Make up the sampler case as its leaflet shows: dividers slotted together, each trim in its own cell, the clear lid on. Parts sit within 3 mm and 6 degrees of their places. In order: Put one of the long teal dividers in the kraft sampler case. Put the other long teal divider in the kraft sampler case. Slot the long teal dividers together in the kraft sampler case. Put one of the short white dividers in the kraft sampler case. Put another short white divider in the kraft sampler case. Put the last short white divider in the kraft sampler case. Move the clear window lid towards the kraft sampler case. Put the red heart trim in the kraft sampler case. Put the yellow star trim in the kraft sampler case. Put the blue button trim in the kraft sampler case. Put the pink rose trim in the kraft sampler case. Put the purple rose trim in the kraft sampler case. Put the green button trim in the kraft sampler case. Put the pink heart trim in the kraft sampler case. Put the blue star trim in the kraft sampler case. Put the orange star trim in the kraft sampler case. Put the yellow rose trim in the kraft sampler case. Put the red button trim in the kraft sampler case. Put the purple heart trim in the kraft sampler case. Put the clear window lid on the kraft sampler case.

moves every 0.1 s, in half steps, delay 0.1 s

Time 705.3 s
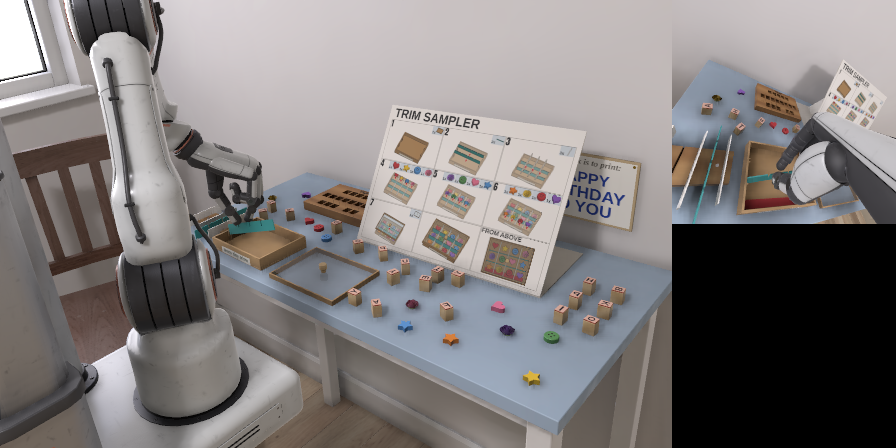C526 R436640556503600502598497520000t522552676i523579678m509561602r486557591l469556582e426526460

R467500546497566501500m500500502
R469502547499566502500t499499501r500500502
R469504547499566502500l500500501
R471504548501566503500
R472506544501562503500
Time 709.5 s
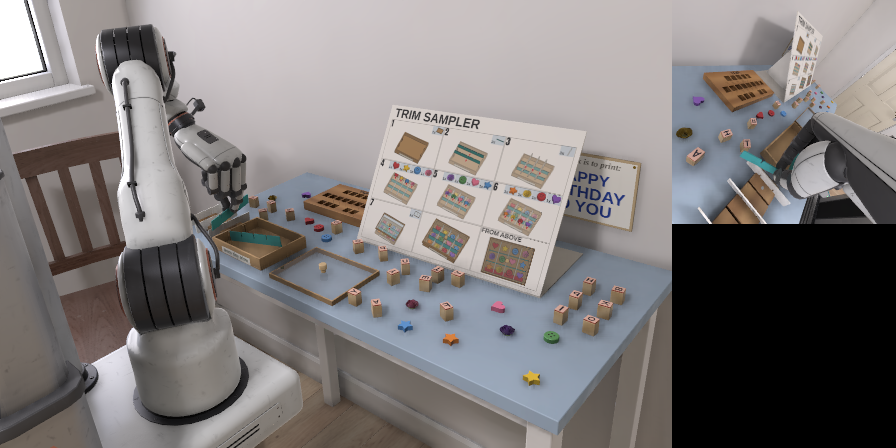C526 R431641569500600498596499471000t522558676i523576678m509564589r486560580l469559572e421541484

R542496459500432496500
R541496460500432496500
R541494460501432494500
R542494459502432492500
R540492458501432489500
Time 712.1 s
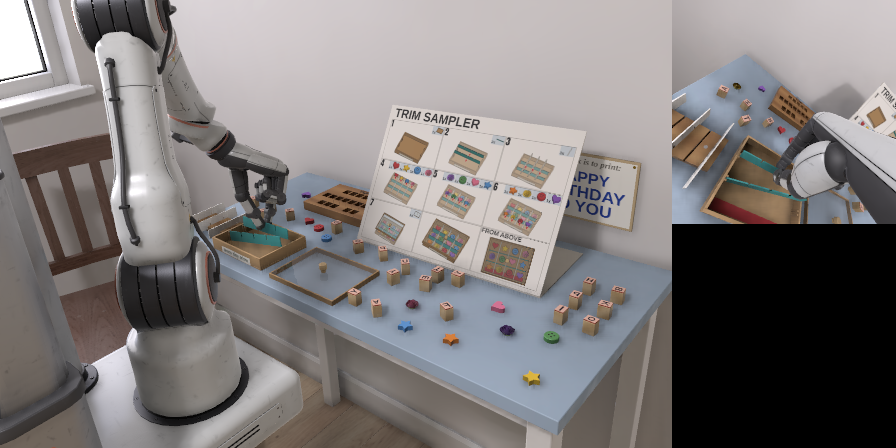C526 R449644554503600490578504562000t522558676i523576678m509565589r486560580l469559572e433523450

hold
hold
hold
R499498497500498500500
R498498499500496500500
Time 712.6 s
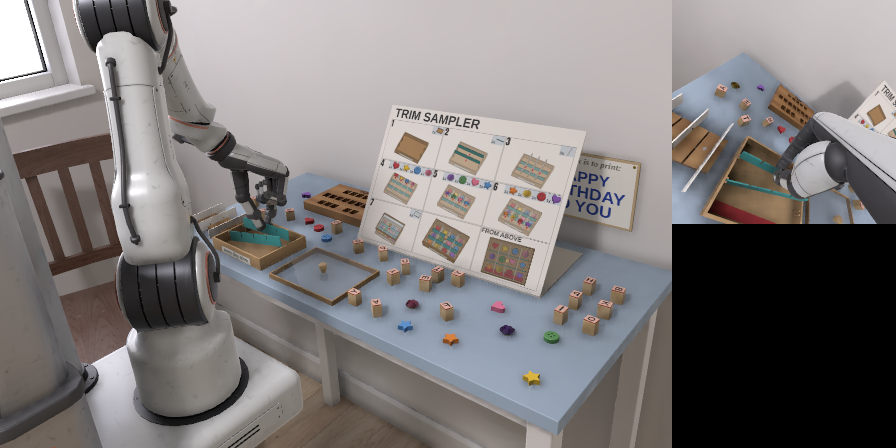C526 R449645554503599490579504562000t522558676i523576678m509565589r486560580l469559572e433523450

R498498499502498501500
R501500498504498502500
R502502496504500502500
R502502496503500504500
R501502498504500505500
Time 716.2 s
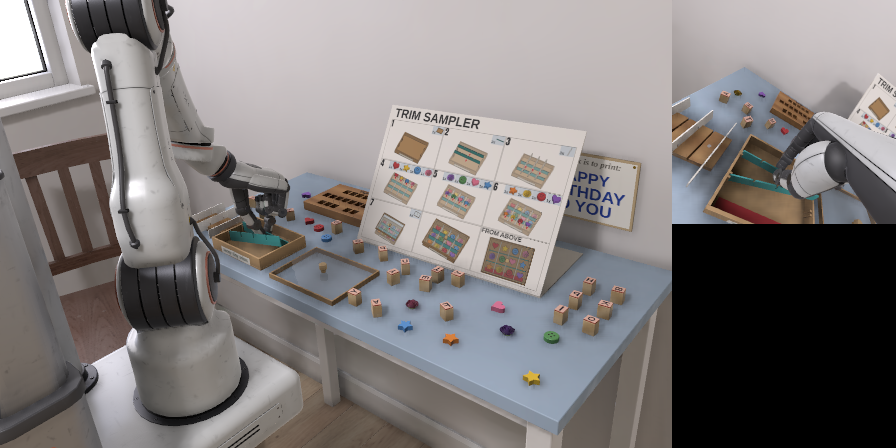C526 R449650553502600508576494565000t522558676i523576678m509565589r486560580l469559572e433522445

R501508498
R501506498
R501498498
hold
hold
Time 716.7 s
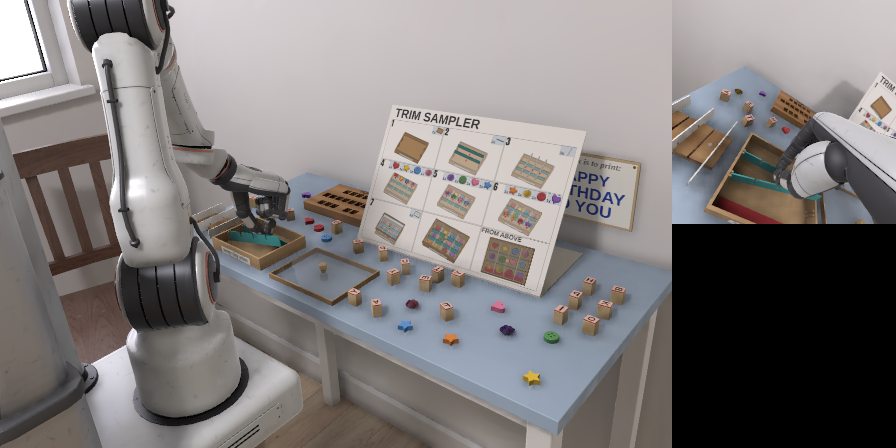C526 R449651553502600508576493564000t522558676i523576678m509565589r486560580l469559572e433522445

hold
hold
hold
Rt501507498i501493498
Rt500502499i500497499
Rt500499500i500501500
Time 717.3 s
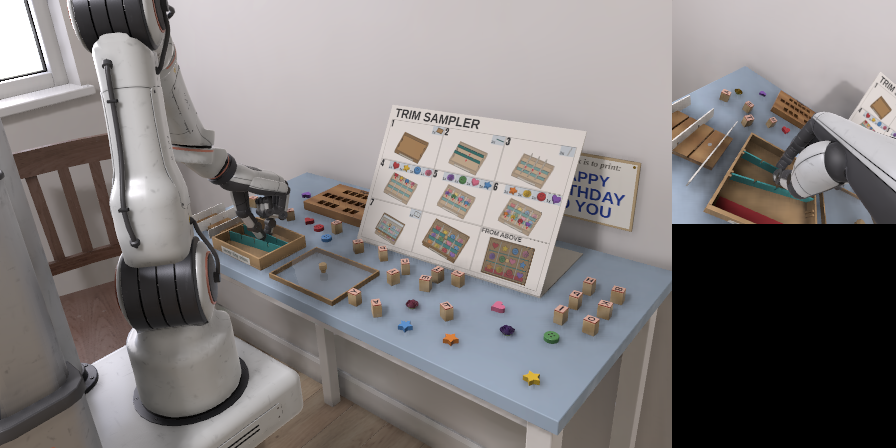C526 R449651553502600508576494565000t522558676i523577678m509565589r486560580l469559572e433522445

Rt500499500
R501496498t500499500i500502500
R501492498t500498500i499503500
R501484498t500496500i499505500
R499476497t500496500i499504500m500500501r500500501l500500501
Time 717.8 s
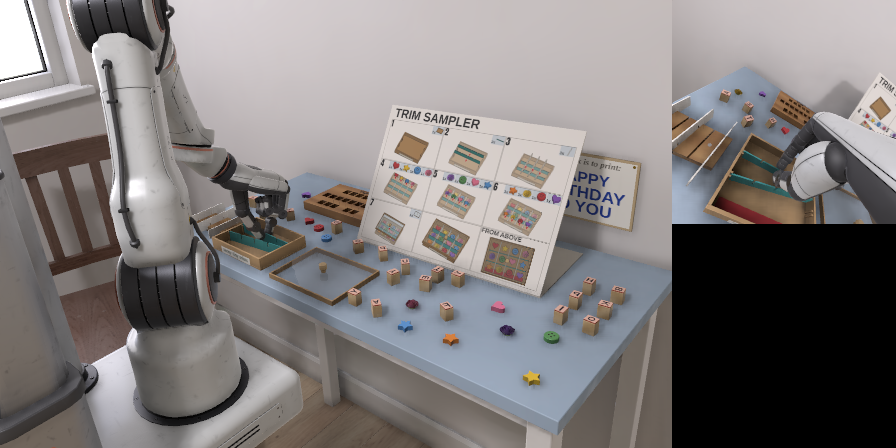C526 R449649553502600508576494564000t521554676i523580678m509565589r486560580l469559572e433522444

R497470496t500496500m500501505r500497504l500499502
R494468495497498496500t500497500m500498509r500497509l501497507
R489476487492494489500i500501500m500495508r500499506l500498504
R480486483490492486500m500498508r500500504l501498507
R474496480488492485500m500500507r500500503l501499506
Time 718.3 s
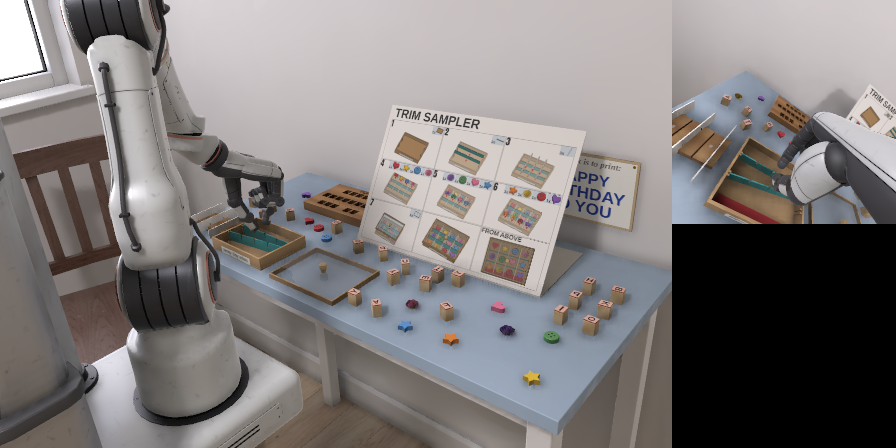C526 R446643551508600504573491567000t521550676i523583678m509561600r486558588l469556579e433521440

R476500481489492487500
R487506486493494492500r500500503
R497510494r500500503l500500501
R499508497r500500503
hold
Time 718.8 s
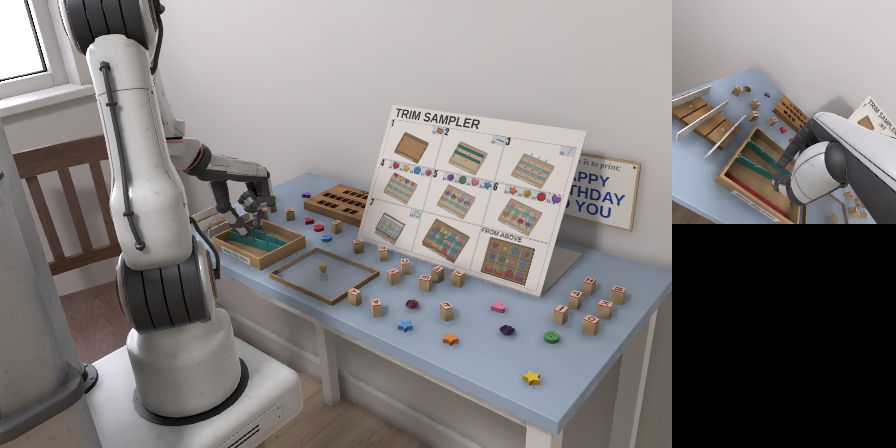C526 R443644548515599499570490571001t521550676i523583678m509562605r486557593l469556584e432521442

Rm500500501
hold
R503498499499498502500
R507504499503496508500
R511510501505496516500
R510516498507496517500
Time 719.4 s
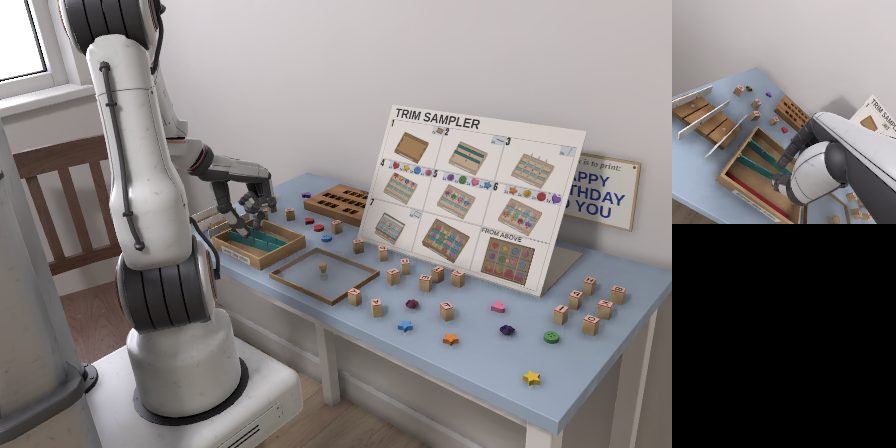C526 R443645548511599500569492572001t521550676i523583678m509562606r486557593l469556584e433521440

R505518498506496514500
R502518496
R501512498
R501510498
R501508498
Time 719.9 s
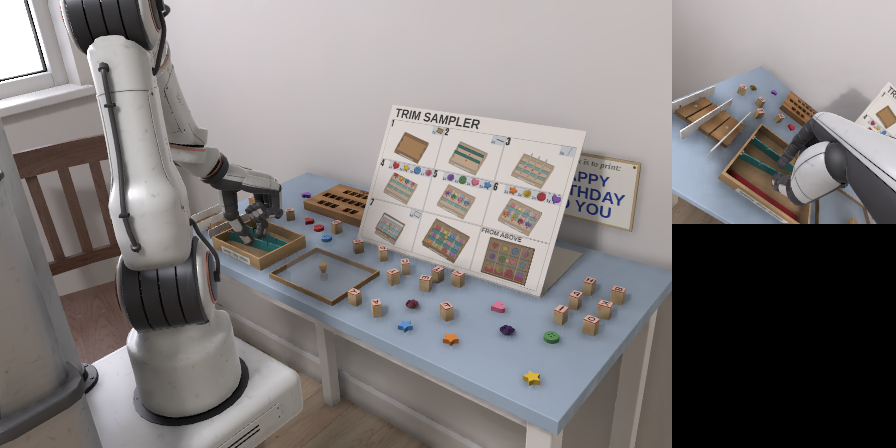C526 R444650548503600503568496573001t521550676i523583678m509562606r486557593l469556584e433521440

hold
hold
hold
Rt500504501i500497501
hold
Rt500505500i500495500
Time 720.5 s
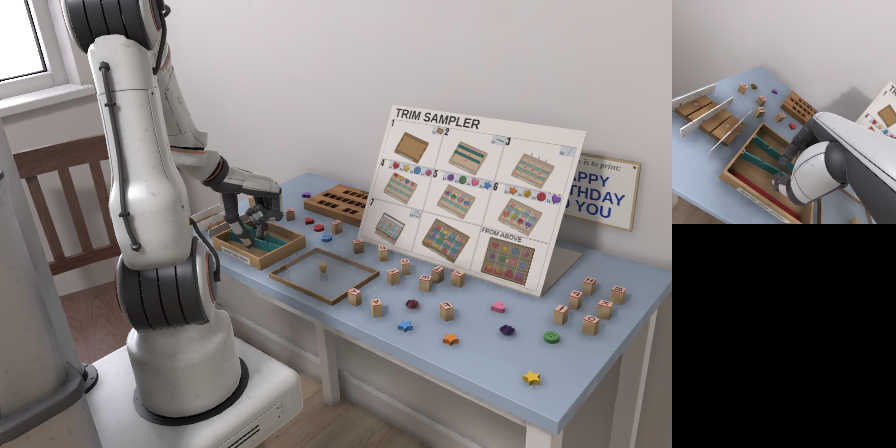C526 R444651548503600503568496573000t521552677i523582679m509562606r486557593l469556584e433521441

Rt500506500i501493500
Rt500506500i501494500
Rt500502499i500497499
Rt501505497i501494497m500500498r500500499l501500499
Rt501509496i502490496m500499495r500500496l501501496
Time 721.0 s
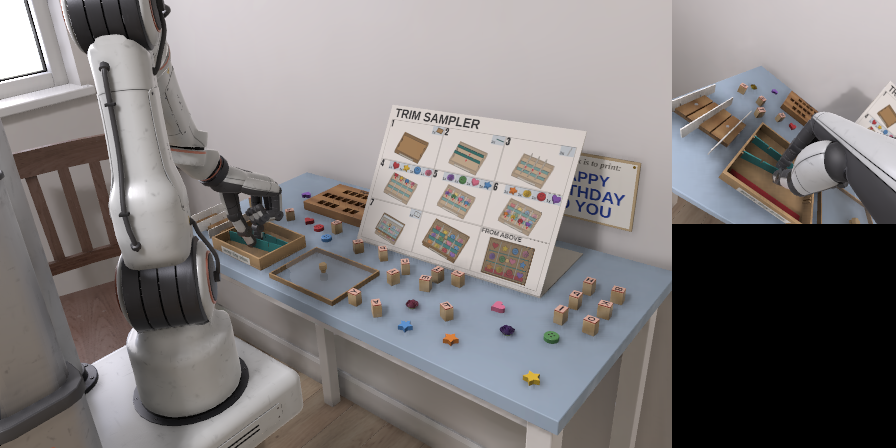C526 R444651548503600503568496573000t521557677i523577679m509562606r486557593l469556584e433521441

R501498498t501510497i502489497
R501494498m500500495r500500496l501501496
R501486498m500500495r500500496l501501497
R501480498498500499500t501510497i501491496m500500496r500500496l500501497
R500480500496500495500m500500496r500501496l500501497
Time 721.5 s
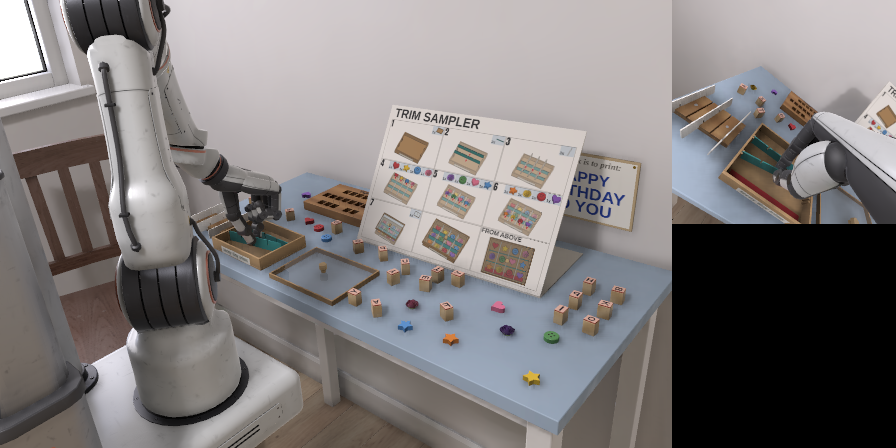C526 R444649548503600503568496573000t521557676i524575679m509561597r486557587l470557578e434521439

R499482502495500493500m500500496r499501496l500501497
R497486501495502493500
R497490496496504495500m500501496r500501496l500501497
R494494495497508496500
R495498493498512499500
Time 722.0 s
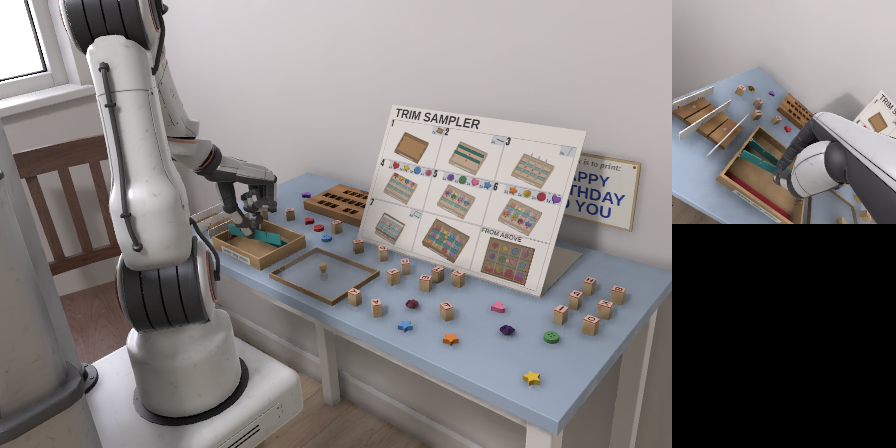C526 R443645548508600499569495572000t521558676i523576678m509562592r486559581l469559574e433521440

R493500492500516500500m500502498r499502499l500500499
R493498492500514500500
R497498494500508500500
hold
hold
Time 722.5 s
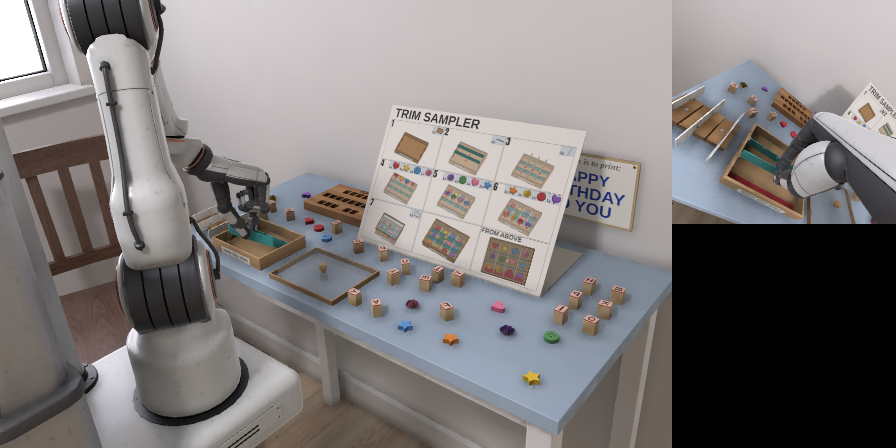C526 R442645546508600498577495564000t521558676i523576678m509565589r486560580l469559572e432521442

hold
hold
R501500498501502503500
R501502498504502505500
R502502496506502505500
R502502496506500505500
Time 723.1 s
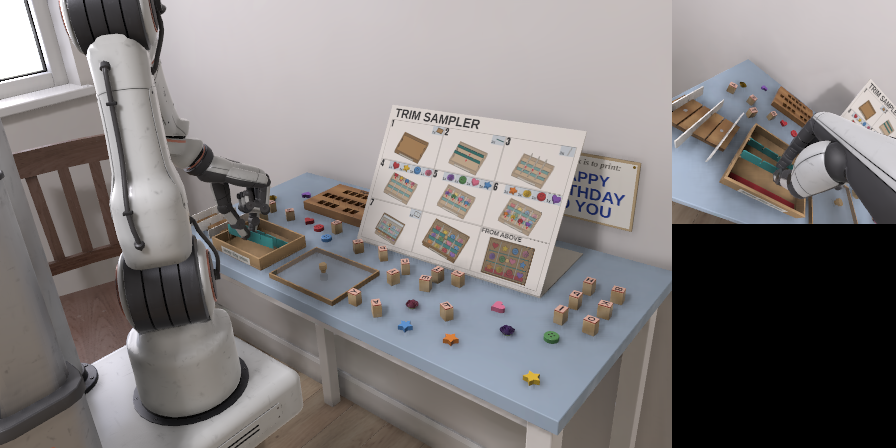C526 R441646546506600499577496563000t521558676i523576678m509565589r486560580l469559572e432521441

R502502496504500505500
R502502496504500505500
R504502497504498502500
R505502498504496502500
R503502499503496504500
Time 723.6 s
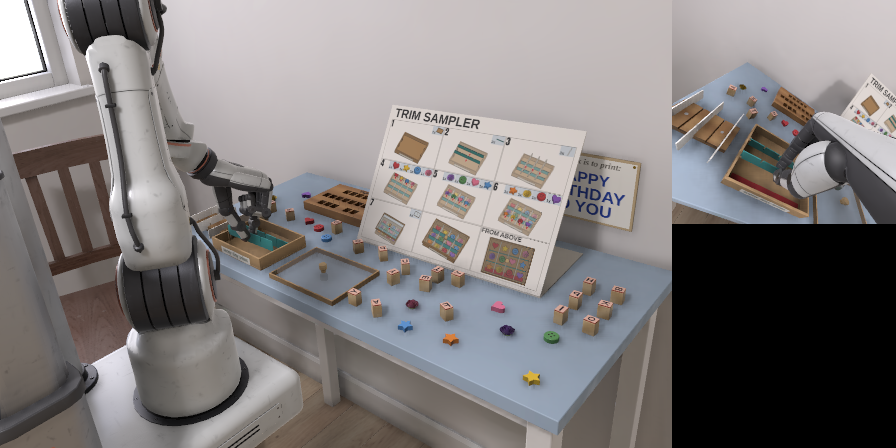C526 R442647546503600503577496564000t521558676i523576678m509565589r486560580l469559572e433521439

R502500496503498504500
R502500496504502502500
hold
hold
hold
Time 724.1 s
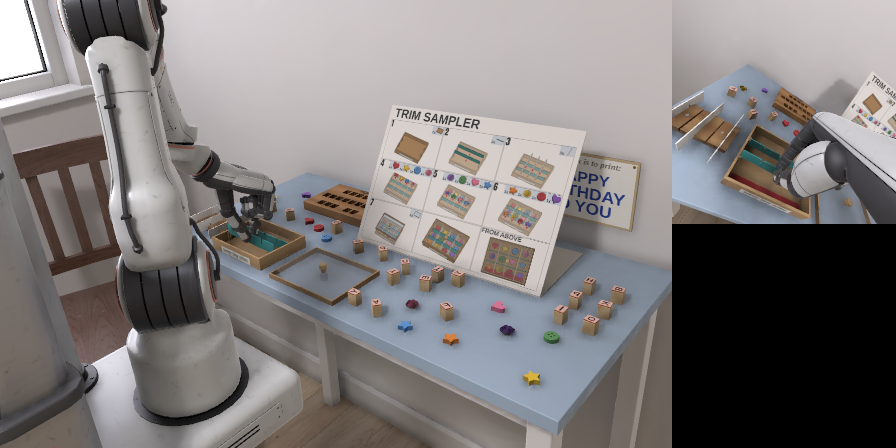C526 R442647546501600505577496564000t521558676i523576678m509565589r486560580l469559572e433521438

R501500498
R501504498
R501508498
R501510498
R501510498
R501510498
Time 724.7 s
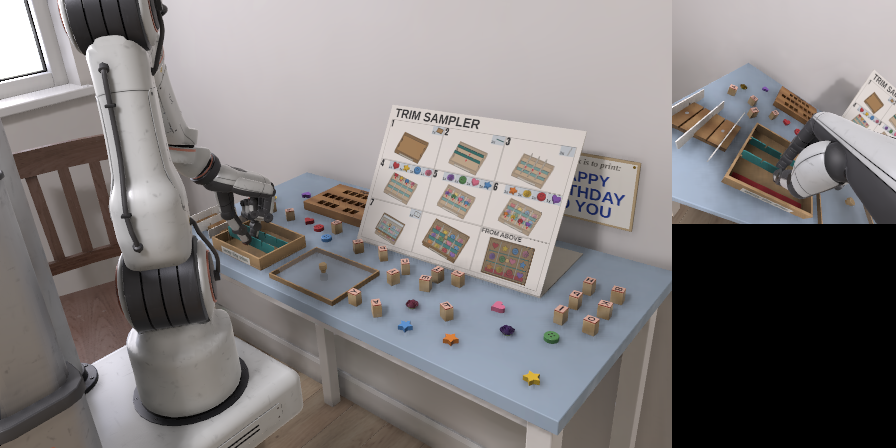C526 R442649546501600505577496564000t521558676i523576678m509565589r486560580l469559572e433521440

R501510498
R501510498
R501508498
R501498498
hold
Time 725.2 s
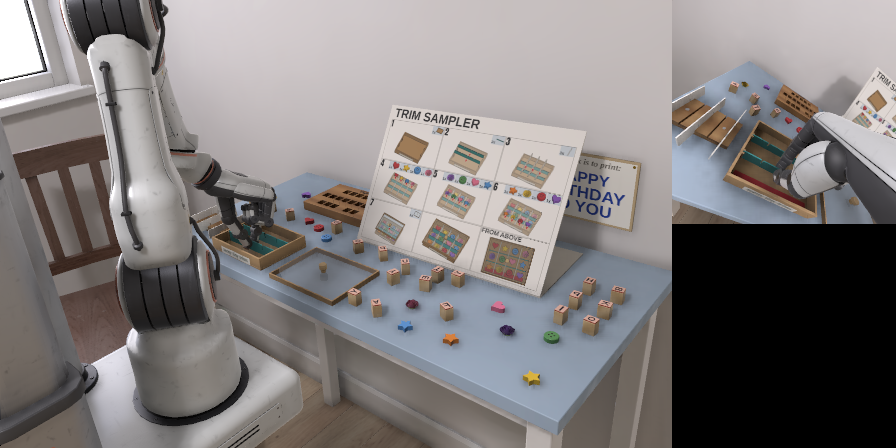C526 R442651546501600505577496564000t521558676i523576678m509565589r486560580l469559572e433521441

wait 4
Rr500501499
Rt501504499i501496499
Rt500499500i500501500r500499500
Rr500499500
Rt500498500i500501500
Rt500498500i499502500
Rt500497500i499503500
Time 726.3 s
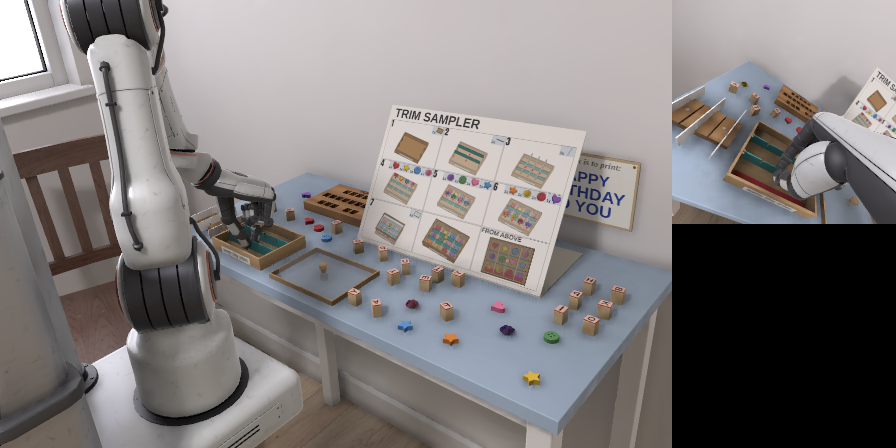C526 R442651546501600505577496564000t521556676i523578678m509565589r486560580l469559572e433521441

Rt500495500i499505500m500501504r500500504l500499502
Rm500498509r500499505l501497508
Rm500495509r500498510l501498505
Rm499498508l502497505
Rm499502505r500499507l501498504
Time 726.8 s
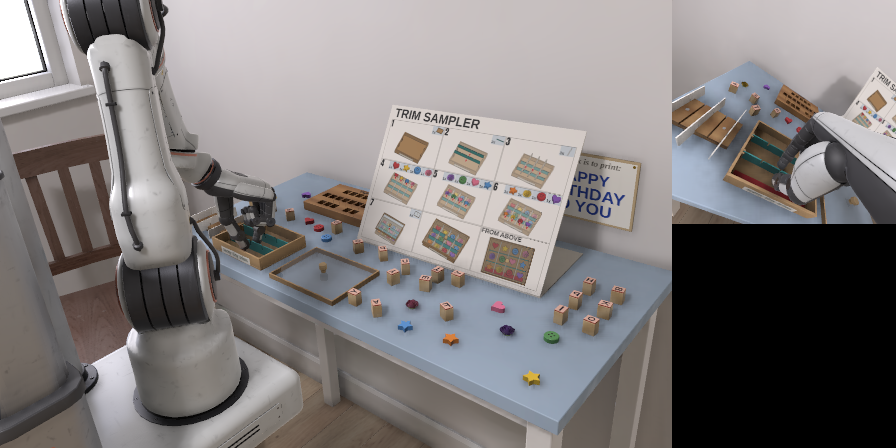C526 R442651546501600505577496564000t521551676i522583678m509561599r486558588l469556578e433521441

Rt500499500m500502505r500500503
Rm500500503r500500503l500500502
R502496496l500501502
R502492496m500499501
R501486498l501501502
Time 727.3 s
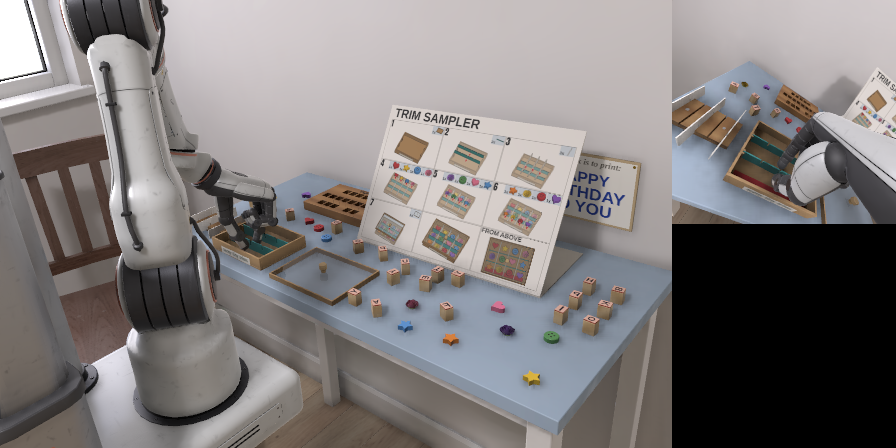C526 R442651546501600505577496564002t521550676i522583678m509562604r486557594l469555583e433521441

R500476500
R501468498
R501466503499506502500
R497474510499516502500
R492484520497528501500
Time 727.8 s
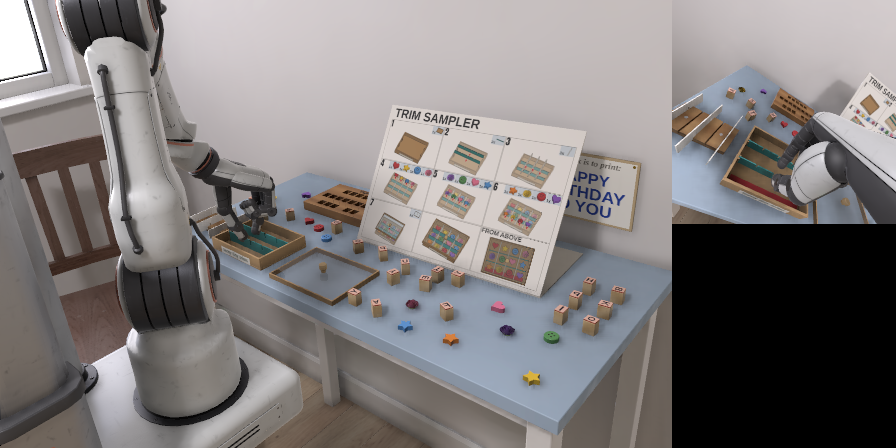C526 R442644547500600505579496561001t521550676i522583678m509562605r486557594l470556585e433521438

R486496527496540500500
R482500534495550502500
R480500539495562502500
R477500540496566500500
R474502541496568500500
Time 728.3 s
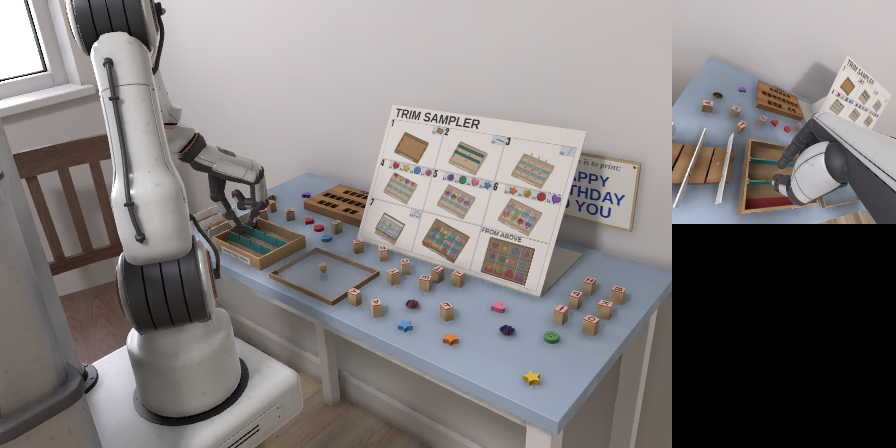C526 R437643555500600502598499519001t521550676i522583678m509562605r486557594l470556585e427526460

R474502541497568501500
R477502540499566502500
R477502540500566500500
R477502540500566500500
R477502535499562502500
